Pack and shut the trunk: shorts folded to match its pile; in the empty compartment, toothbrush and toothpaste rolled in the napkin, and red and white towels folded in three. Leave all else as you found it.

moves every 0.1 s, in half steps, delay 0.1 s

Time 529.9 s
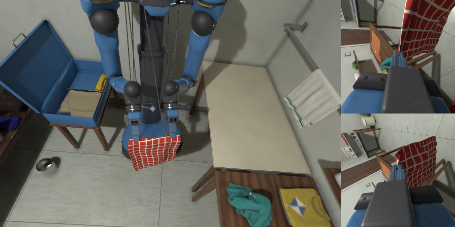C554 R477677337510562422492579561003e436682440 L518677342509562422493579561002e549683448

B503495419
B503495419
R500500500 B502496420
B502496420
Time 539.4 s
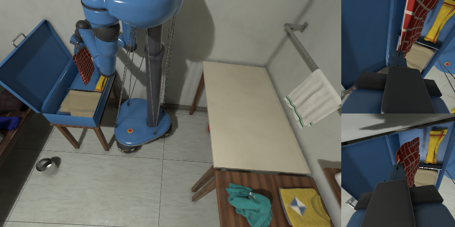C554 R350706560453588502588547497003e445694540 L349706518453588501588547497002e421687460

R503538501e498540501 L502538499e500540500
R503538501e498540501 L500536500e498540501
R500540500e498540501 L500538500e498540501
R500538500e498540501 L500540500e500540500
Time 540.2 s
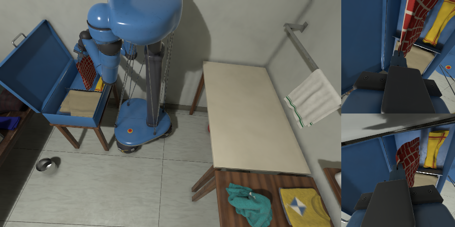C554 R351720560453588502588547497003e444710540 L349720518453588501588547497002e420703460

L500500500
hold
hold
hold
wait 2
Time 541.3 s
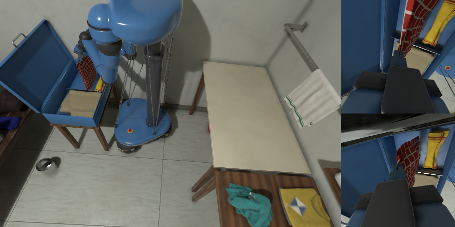C554 R349722561454589501589546496003e443710540 L348723519454589502589546497002e420703460

R487518506501500497500 L487518504
R483514502499500498500 L483516502
R480514501499500498500 L481514498501500497500
R480514501501500497500 L479514499
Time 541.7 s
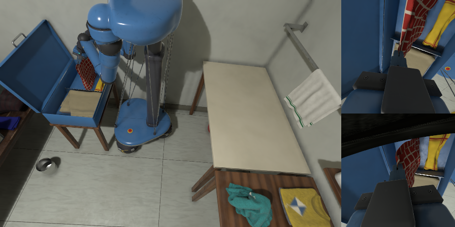C554 R346726562456590501590544496003e440710541 L344727520456590502590544497002e418702461

R479514502501500497500 L478516500499500498500
R476514501 L476514501499500498500
R476516501501500497500 L476514501
R476516501 L478516500501500497500
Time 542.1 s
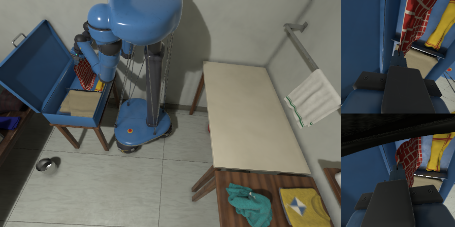C554 R341729562457590501590543496003e437710542 L339730520457590502590543497002e415701462

R473520500499500498500 L473520500500500496500
R471526501499500498500 L471526501
R470530502501500497500 L471530501501500497500
R470530502500500496500 L470530499501500497500
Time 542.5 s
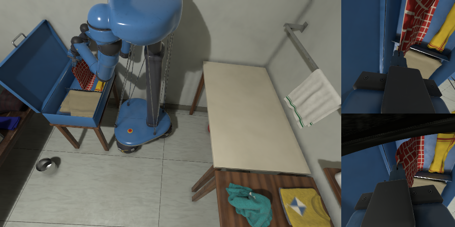C554 R334736562460592501591540496003e431709543 L333736520460592502592540497002e411699464

R470530502 L469528500501500497500
R471528501501500497500 L470530502500500496500
R471528501501500497500 L470530502
R470528502501500497500 L471528501499502498500
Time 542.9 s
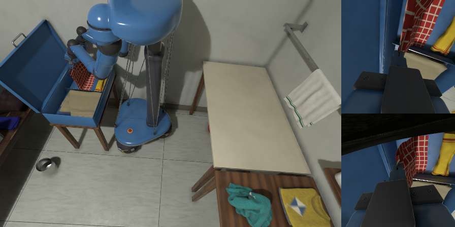C554 R327742563462593501593538497003e425708544 L326743521463593502593538497002e406696466

R472528503500500496500 L473526500501502497500
R474526502 L473526500500500496500
R474526502499502498500 L473526500
R474526502501502497500 L475526499501500497500
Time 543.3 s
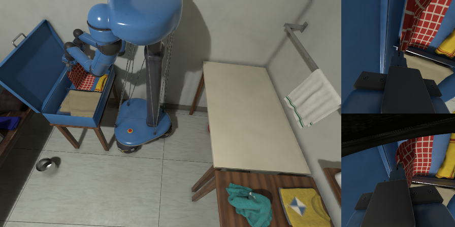C554 R321749563465594501593535496003e419707545 L319750521465594501594535496002e400692468

R474524502501500497500 L475524499500500496500
R473524500500500496500 L473524500
R473524500 L474526502499500498500
R474526502501500497500 L473526500500500496500
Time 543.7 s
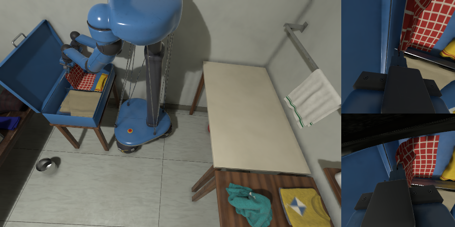C554 R315755563467595501594533496003e412704546 L313756521467594501594533496002e394686471

R476526501500500496500 L473524500
R476522501 L476522501501500497500
R486514503 L487514500
hold
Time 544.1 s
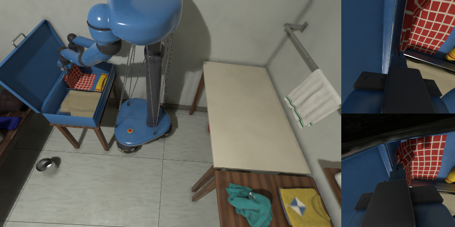C554 R310760563470595501595530496003e407702547 L308760521469595502595531497002e387679474

hold
hold
hold
R500500500
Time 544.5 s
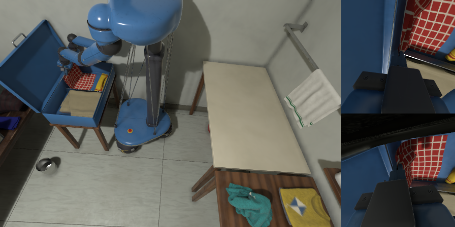C554 R310760563469595501595531496003e407702547 L309760521469595502595531497002e387678474

hold
hold
hold
R500506500 L500506500
R500514500 L500512500
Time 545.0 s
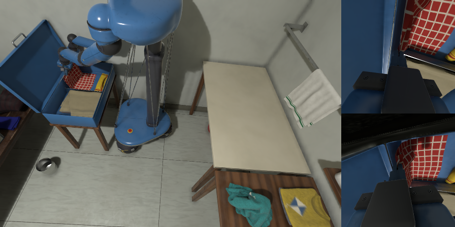C554 R310760563469595501595531496003e406702547 L309761521469595502595531497002e386678475

R498518501 L498512501
R498518501 L497512499
R500518500 L499514498
R502516499 L502512499
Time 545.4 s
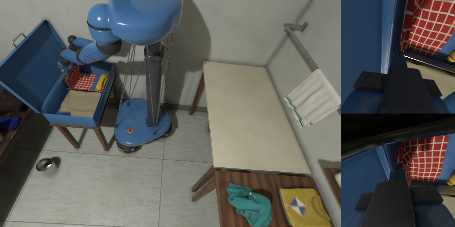C554 R310764563469595501595531496003e406702547 L308764521469595502595531497002e383673477

R504514500 L504512500
R507512501501500502500 L506512499498500501500
R507512501 L508510498499500503500
R509512500501500502500 L509510500
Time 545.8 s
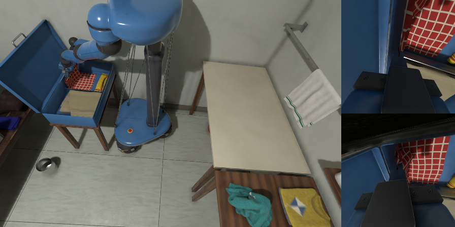C554 R310767563469595501595531496003e407702547 L309766521469595501595531496002e382670478

R513512500499500503500 L513512500501500502500
R518510500500500504500 L518510500499500503500
R520508499 L521512498499500503500
R520510499501500502500 L520510499500500504500
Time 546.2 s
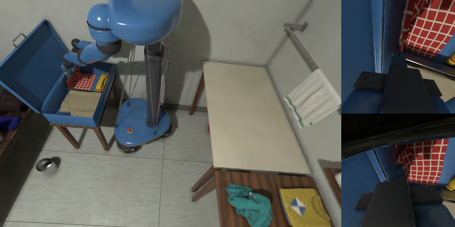C554 R313770563467594501594533496003e410704547 L312769521467595501594533496002e387677476

R520510499499500503500 L520510499
R521512498500500504500 L519512497501500502500
R520514499 L521514498500500504500
R522516500500500504500 L524516499501500506500
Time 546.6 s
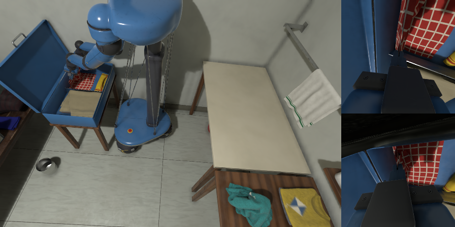C554 R318772563464593501593536496003e416706546 L316771521465594502594535497002e393684473

R522514500501500506500 L521518498501500506500
R522516500501500506500 L521518498501500506500
R522516500501500506500 L524518499498500505500
R522516500501500506500 L522518500498500505500
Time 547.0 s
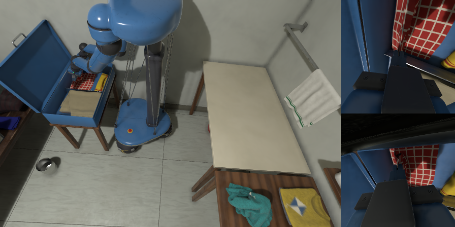C554 R323776563461592501592539496003e422708545 L321775521461592502592539497002e399690470

R524518499501500506500 L523520497501500506500
R526520498501500506500 L524522499501500506500
R527520500501500506500 L526522498501500506500
R527522500500500504500 L524520499501500506500
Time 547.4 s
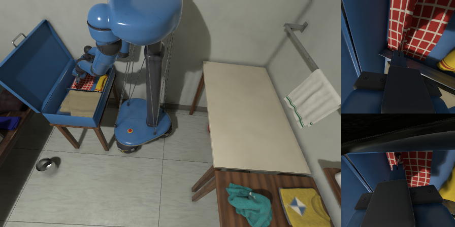C554 R329781562456590501590544497003e431709543 L327781521456590502590544497002e405694469

R527522500500500504500 L526522498500500504500
R527522500501502506500 L526520498500500504500
R526520498501502506500 L526522498500500504500
R529520499501500506500 L524520499499500507500
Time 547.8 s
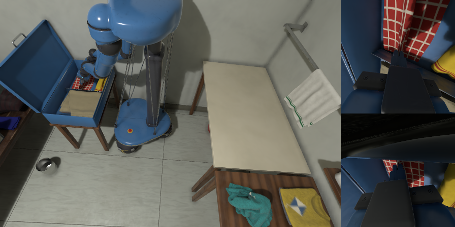C554 R335786562452588502588548496003e437710542 L333785520453588502588547497002e409697467

R527518500501500506500 L524518499499500507500
R522516500501500506500 L523518497501500506500
R521516498500500504500 L521516498501500506500
R520516499498500505500 L521516498500500504500
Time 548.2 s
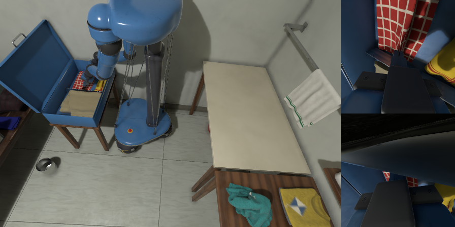C554 R340790562448586502586552497003e443710540 L338790520448585502585552497002e413699466

R522516500499500507500 L521516498500500504500
R522516500501500506500 L521516501501500506500
R518514500 L518514500500500504500
R515514499502500504500 L515512499499500503500
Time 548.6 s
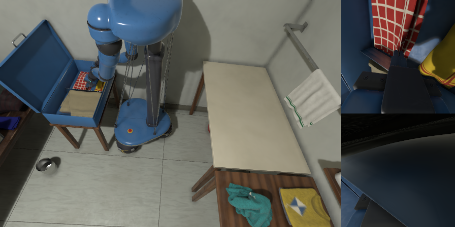C554 R345793562445583501583555497003e446710539 L343793520445583502583555497002e415699466

R513512500 L513512500499500503500
R512512501 L513512498
R507508501 L506506499501500502500
hold
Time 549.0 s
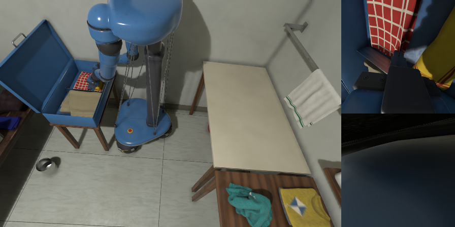C554 R348796562444583502583556497003e448710539 L345796520444583502582557497002e416699467

hold
hold
R500498500501500502511 L500500500500500500512
hold
hold
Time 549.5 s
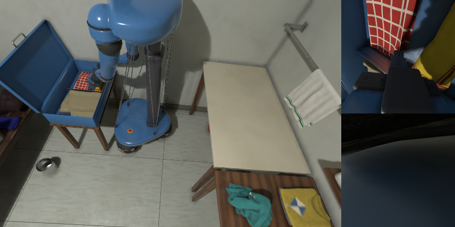C554 R348796562443582502582557497003e448710538 L345796520443582503582557497004e416699467

hold
hold
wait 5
R502500499 L502498499
R506498499 L506498499
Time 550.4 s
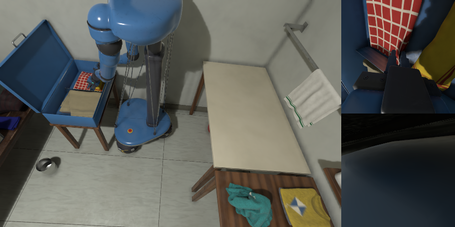C554 R348796562443582502582557497014e448710538 L345796520443582503582557497014e416699467

R511498499 L511498499
R511498499 L513498498
R509494500 L511496499
R511492499 L510492502
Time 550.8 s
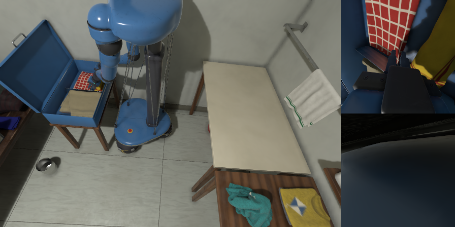C554 R350795562443582502582557497014e450710538 L348795520443582503582557497014e419701465

R511490499 L511490499
R512490501 L513490498
R509486500499500498500 L509486500
R506480499498500496500 L506480499499500498500
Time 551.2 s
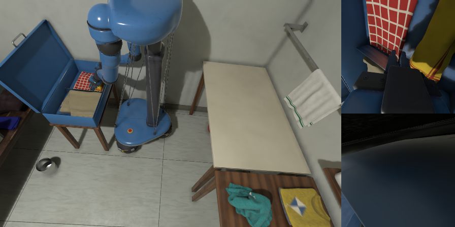C554 R352793562443582502582557497014e453709536 L350793520443582503582557497014e422703462

R504474500500500496500 L504474500500500496500
R506474499500500496500 L504474500500500496500
R502464499500500496500 L502466499499500494500
R496448502499500494500 L496448500499500494500
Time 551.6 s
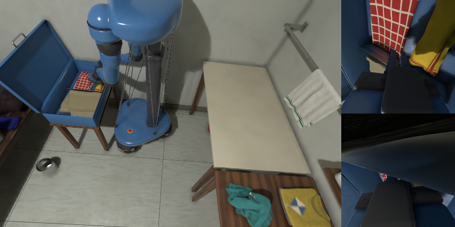C554 R353788562446584502584554497014e455709536 L351788520446584502584554497014e423704459

R494438501500500491500 L493436499500500491500
R491434500500500491500 L491434500500500491500
R491434500500500491500 L491434500500500491500
R491434500500500491500 L491434500500500491500
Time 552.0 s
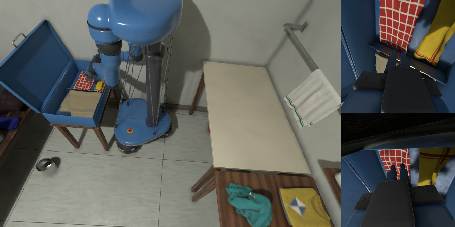C554 R352772562452588502588548497014e455709536 L349772520452588503588548497014e424705455

R491434500499500489500 L492434502498500492500
R491432500499500489500 L492434502498498492500
R494448501499500494500 L493450499499498494500
L497476499500500496500
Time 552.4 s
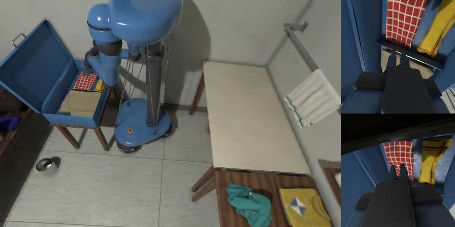C554 R350759562458591502590543496014e452710537 L348759520457590502590543497014e423705456

R500496500
hold
hold
R495472480501500506540 L497470481499500507540
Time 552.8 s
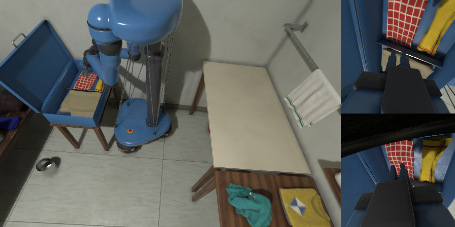C554 R350758562458591501591542496014e451710538 L348758520459591502591542497014e422705456

R489442461499498512540 L494442461500498513540
R491432455500498513540 L494434452501498515540
R491432455501498515540 L495434453501498515540
R491434455501498515539 L495432453500498513534
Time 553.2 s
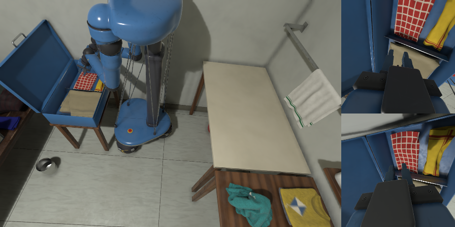C554 R348746554450587501587550497029e454709538 L347746512450587502587550498034e426707451

R489434456501500515500 L492434453498498514500
R489434456498498514500 L493434454499498516500
R490434453498498514500 L495434453499498516500
R492440448501500515500 L496442446501500515500
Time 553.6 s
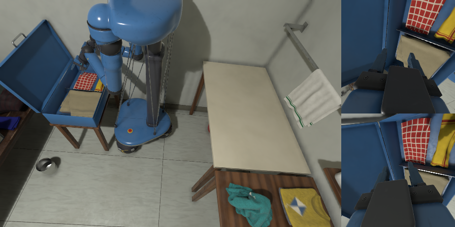C554 R346729542440580501580560498057e456709540 L345729500439580501580561499060e431709444

R494450443501500515500 L495450440501500515500
R495454440499498516500 L495454440499500516500
R495454440499498516500 L495454440499500516500
R496454442501500515500 L495454440498498514500
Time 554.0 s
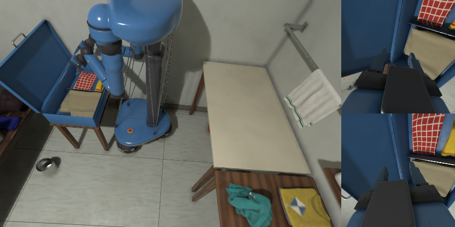C554 R345718529431572501572569499060e457709543 L344718487431572502572570499060e438710436

R496452442499500516500 L495454440499498516500
R495454440499500516500 L495454440501500515500
R495454440501500515500 L496454439501500515500
R496452439500498513500 L496452439499500516500
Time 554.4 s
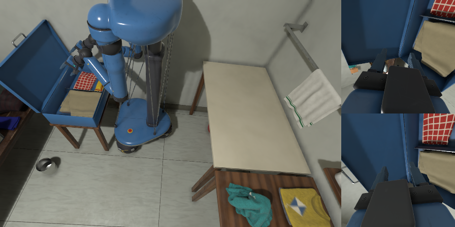C554 R344707516422563502563578499060e453710544 L343707473423563502563577499060e444710431

R496456444500500513500 L496456444499500516500
R496472466500500509500 L496474466
L499492489
hold
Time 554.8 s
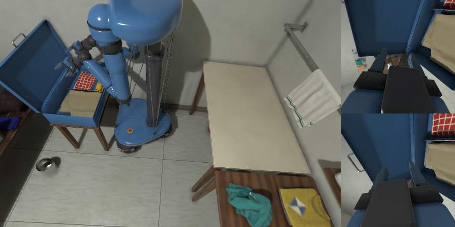C554 R343701508418558502558582499060e448710543 L343701465419558502558582499060e448710428

hold
hold
hold
B500501502
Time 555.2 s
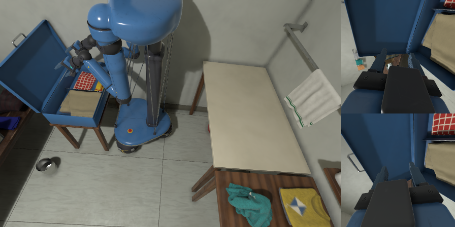C554 R343701508419558501558581499060e448710543 L343701465418558502558582499060e448710428

B499503509
B498506520
B497509531
B496512540
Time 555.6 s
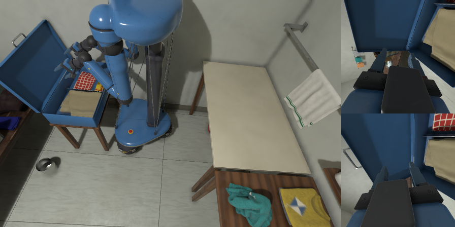C554 R343702499419558496558581502060e446710540 L345702456419558497558582502060e452710425

B495515549
B494517557
B493518564
B492520570
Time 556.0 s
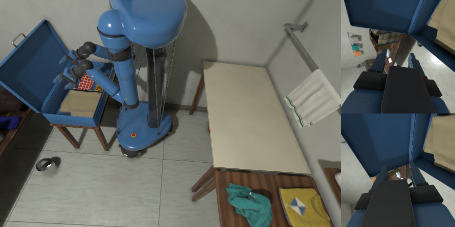C554 R345702471421558482557581512060e440710529 L354702429420558483557581512060e465710417

B492522574
B492522576
B492522576
B492522577
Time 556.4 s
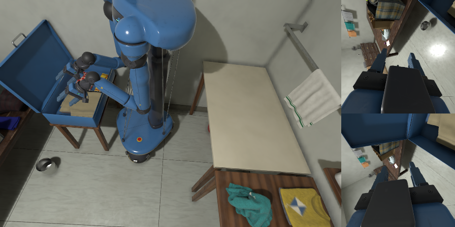C554 R356702434427558464552581525060e434710513 L375702395426558465552581525060e486710410

B492522574
B492521572
L500498500 B493519567
B494517560
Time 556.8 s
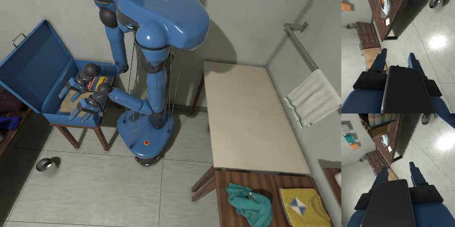C554 R374701402436558449545581536060e432710497 L401701369436558450545582536060e505710408

B494516553
B495513545
B497510535
B498507525
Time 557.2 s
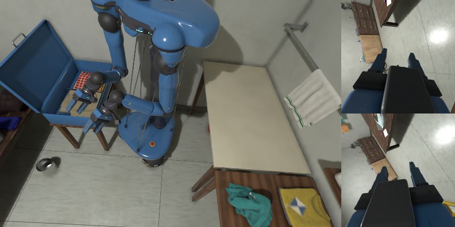C554 R387701386444558441540581542060e433710488 L419701356443558442540582542060e516710408

B499505515
B500502507
B500500506
B501501512
